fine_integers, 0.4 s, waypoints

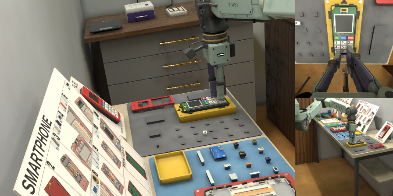R 624 -70 816, 0 0 -100, 8 -100 0, 13. Base. Camera 801 934 1259, 2 -92 -39, -99 4 -14
62431,-7006,81587,-31365,-1186,-19,1343,0,0,0

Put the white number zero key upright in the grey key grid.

62457,-6985,81430,-31374,-1179,-20,1957,-10,-2,0
